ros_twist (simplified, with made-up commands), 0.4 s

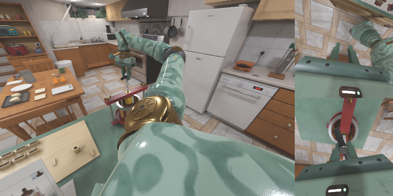R 226 -683 331, 4 4 -100, 92 -38 2, 23. L 376 262 350, -1 0 -100, -66 -75 0, 26. Base. Head -86 35. Camera 55 -88 596, 6 -82 -57, -100 -7 0

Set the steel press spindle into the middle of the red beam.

right_twist: {linear: {x: 0.000, y: 0.004, z: -0.012}, angular: {x: 0.00, y: 0.00, z: 0.00}}
right_gripper: {position: 0.000}
left_twist: {linear: {x: 0.000, y: 0.000, z: 0.000}, angular: {x: 0.00, y: 0.00, z: 0.00}}
left_gripper: {position: 0.026}
cmd_vel: {linear: {x: 0.000, y: 0.000}, angular: {z: 0.000}}
head: {pan: 0.00, tilt: 0.00}
